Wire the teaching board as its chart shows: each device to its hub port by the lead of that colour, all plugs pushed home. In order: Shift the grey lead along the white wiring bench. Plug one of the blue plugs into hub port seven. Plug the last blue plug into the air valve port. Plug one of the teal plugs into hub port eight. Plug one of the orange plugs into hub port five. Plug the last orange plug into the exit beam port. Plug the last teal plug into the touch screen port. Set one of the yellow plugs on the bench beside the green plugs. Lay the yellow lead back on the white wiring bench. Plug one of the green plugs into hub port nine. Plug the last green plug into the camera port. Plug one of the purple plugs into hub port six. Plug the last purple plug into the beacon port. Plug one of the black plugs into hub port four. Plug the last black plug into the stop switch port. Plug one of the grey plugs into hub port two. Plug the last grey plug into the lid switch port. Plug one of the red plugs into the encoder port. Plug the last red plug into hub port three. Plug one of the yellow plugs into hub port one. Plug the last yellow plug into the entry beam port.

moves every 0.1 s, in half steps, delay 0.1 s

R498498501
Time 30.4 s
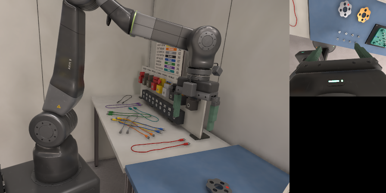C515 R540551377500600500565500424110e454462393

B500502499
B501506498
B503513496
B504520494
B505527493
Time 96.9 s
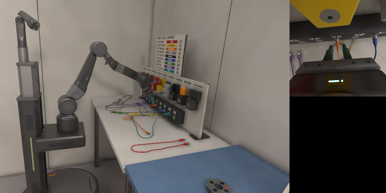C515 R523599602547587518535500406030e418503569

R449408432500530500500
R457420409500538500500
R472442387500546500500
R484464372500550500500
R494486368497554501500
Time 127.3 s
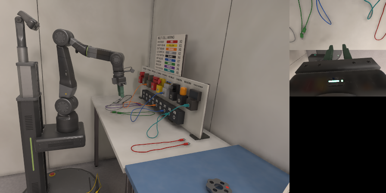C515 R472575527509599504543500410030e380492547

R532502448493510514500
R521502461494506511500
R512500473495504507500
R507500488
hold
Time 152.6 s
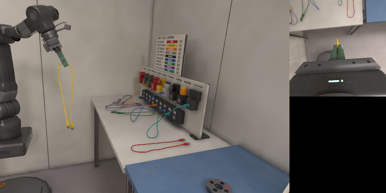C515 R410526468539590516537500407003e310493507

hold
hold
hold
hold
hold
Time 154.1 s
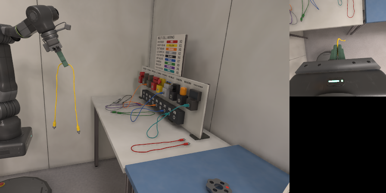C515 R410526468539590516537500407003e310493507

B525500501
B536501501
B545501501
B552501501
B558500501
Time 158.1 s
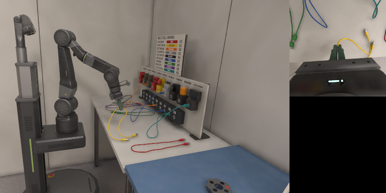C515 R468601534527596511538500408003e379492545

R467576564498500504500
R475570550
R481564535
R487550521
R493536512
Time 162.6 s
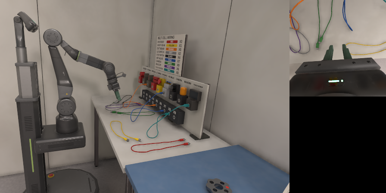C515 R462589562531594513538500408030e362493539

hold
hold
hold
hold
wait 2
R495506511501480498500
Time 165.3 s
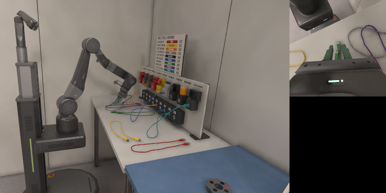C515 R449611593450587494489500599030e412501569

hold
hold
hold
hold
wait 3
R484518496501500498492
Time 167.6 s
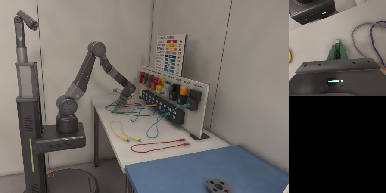C515 R449625593451587494487500599014e419505575

R501440492500504500500
R508418475500518500500
R516408457500532500500
R523404438502542501500
R526408426502548501500
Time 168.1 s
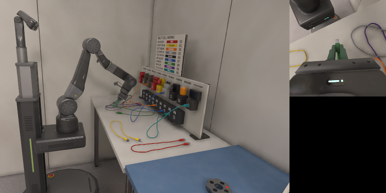C515 R452606586451587503505499600014e408498561

R528414421499554502500
R530418422499558502500
R530420422498560499500
R527420423498564499500
R527422424499566502500
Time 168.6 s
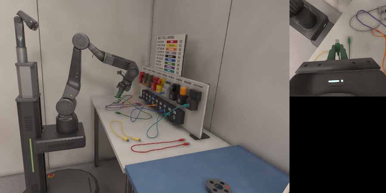C515 R460582564460587528556499583014e397494548

R528426427499564502500
R530434432500562500500
R533448440500558500500
R551484456500558500500
R571522469500560500500
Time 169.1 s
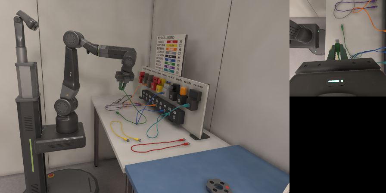C515 R468566547480586546591500541014e392493543

R585544477498562499500
R590552481498566499500
R591554483499568497500
R594556482499568497500
R596556483499566497500
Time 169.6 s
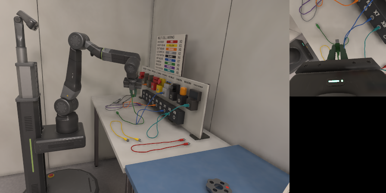C515 R491576540509587549598500482014e402495540

R595558485499566497500
R597558486498564499500
R600560489498560499500
R604562495499556497500
R603560497499552497500
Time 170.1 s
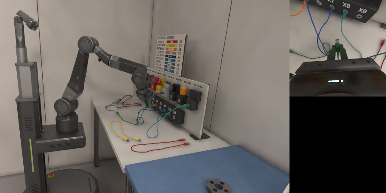C515 R518593535535587535570501428014e417500540

R596556503499544497500
R587550510499534497500
R569540515499522497500
R548528515499510497500
R524514510
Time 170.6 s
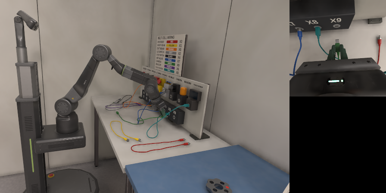C515 R545608536546587519538500407014e439512543

hold
hold
hold
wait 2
R498498504
hold
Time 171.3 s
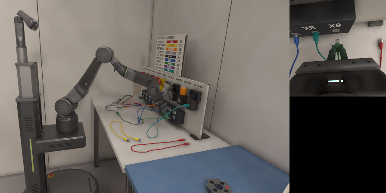C515 R547609537547586519538500407014e440513543

hold
R497496501
hold
R499498502
R507498505
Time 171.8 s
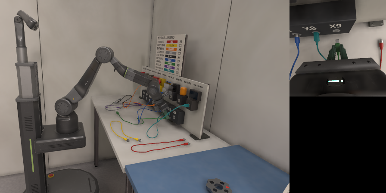C515 R547609537547586519538500407014e440513543

R515496511
R521496513
R521498511
R519498508
R515498506
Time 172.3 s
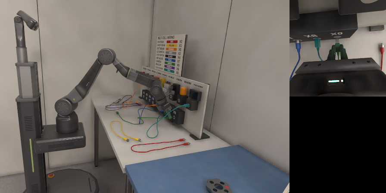C515 R552609540546587519538500407014e443516545

R517496507
R520498510
R523496512
R523496512
R521498511
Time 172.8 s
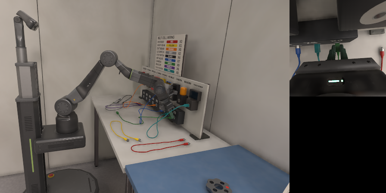C515 R556609541545587518538500407014e447519545

R514498508
R505498504
R496498500
R494498500
hold
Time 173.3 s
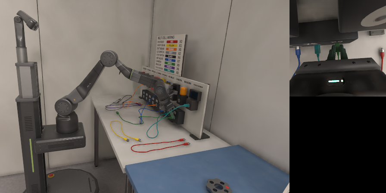C515 R556609541547587518537500407014e446518545

hold
R495496502500500500516
hold
hold
hold
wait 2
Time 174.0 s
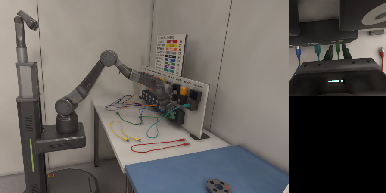C515 R556609541547586518537500407030e446517545

hold
hold
R481478494
R460458488
R434442482500492500500
R415440480499484502500
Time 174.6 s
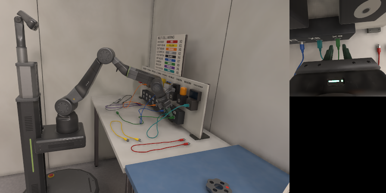C515 R550603539547586519538500408030e441514545

R399442487499474502500
R389448502500464500500
R386460520500456500500
R387472538499452502500
R391486555499448502500
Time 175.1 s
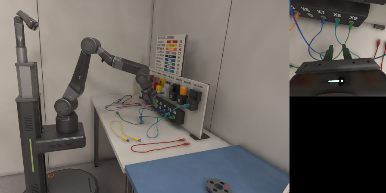C515 R519589541537587534568499427030e415499542

R395494565501446503500
R399502571501444503500
R405508573499442502500
R406512576500442500500
R406516576502444501500
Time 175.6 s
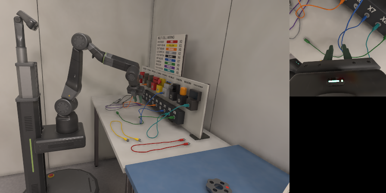C515 R495590558517587546594499466030e403495545

R408520577501444503500
R408524577499446502500
R408532577499448502500
R409538575500452500500
R419550566500460500500
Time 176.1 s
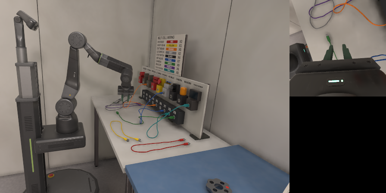C515 R469597579492587549599500516030e396494548

R432556554499468502500
R457556536501476503500
R477548519502484501500
R491528507
R497508501500498500500
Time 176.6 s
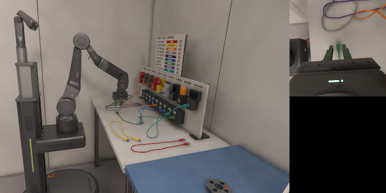C515 R456611590481587546592500539030e401495554

hold
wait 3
R501500498
hold
hold
hold
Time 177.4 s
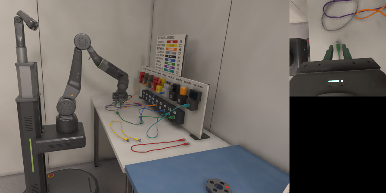C515 R457611590480587546592500539030e401495554

R498520499
R498542499
R500552500
R498550499501500498500
R498538499
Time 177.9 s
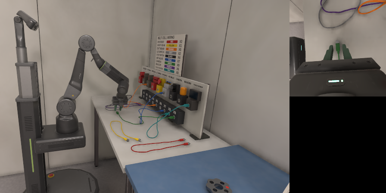C515 R457622590480587546592500539030e409498556

R498524499500500500470
hold
R500502500
hold
hold
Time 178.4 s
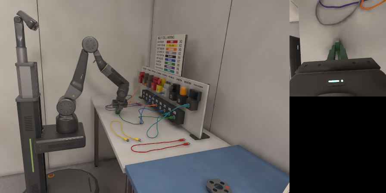C515 R457625589480587546592500539014e412499557

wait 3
R499470497501502498500
R499438491501504498500
R505416467500512500500
R513408443500522500500
R516410418500532500500
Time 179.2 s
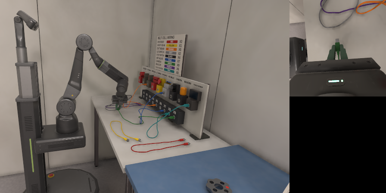C515 R458611585484587547595499532014e397494550

R519416402499538502500
R521422396499542502500
R522426394500544500500
R522428394498548499500
R522430399498548499500
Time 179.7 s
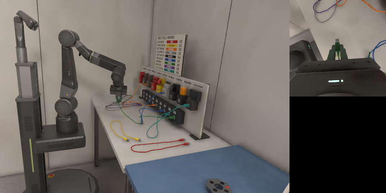C515 R463588557504586550600499494014e380492545

R527440414500544500500
R537452435499540502500
R567470469499542502500
R598486499500544500500
R617496515498548499500
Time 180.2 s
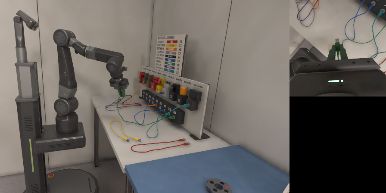C515 R476575540523587544589500454014e382492544

R625498521499550497500
R630498525499548497500
R632498526501548498500
R631500528501544498500
R629502529499540497500
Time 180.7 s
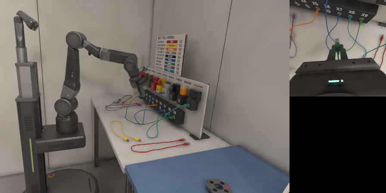C515 R511575546539587529559500419014e403495545

R622506530499534497500
R608508531502526496500
R584508528501516498500
R558506522501508498500
R530504512
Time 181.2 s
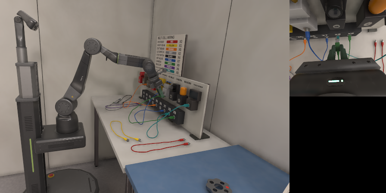C515 R540576553546587518538500407014e424503550

hold
hold
hold
hold
hold
R497498501
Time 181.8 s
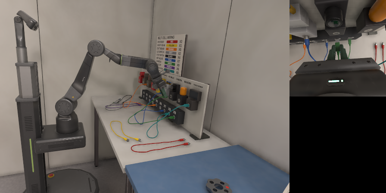C515 R542577554546587519537500407014e425504550

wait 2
R506498507496500505500
R517496511494500508500
R520498510
R517498507
R516496509
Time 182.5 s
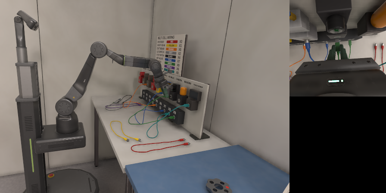C515 R545577556543589516537499407014e429506551

R520498510
R523500512
R525500512501498498500
R525502512
hold
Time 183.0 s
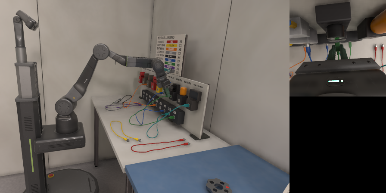C515 R548576557540590516537500407014e434509552

R514502508
R505502504
R503502503
hold
R504500506501500498500
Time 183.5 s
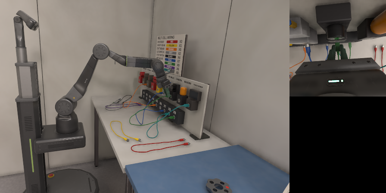C515 R548576557542589516538499407013e432508552

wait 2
R508500506
R514500508
R523500512
R531502515
R533502515
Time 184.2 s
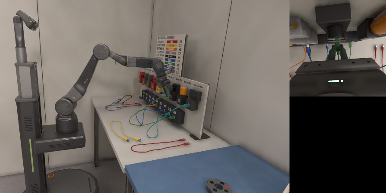C515 R548576557540590516537500407013e435510552

R529502514
R516502509
R505502504
R501502503
hold
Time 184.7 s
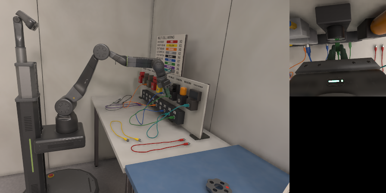C515 R548576557542589516537500407013e432508552

hold
R502498505
hold
R505496504
R510496506
R518496509
R523498512
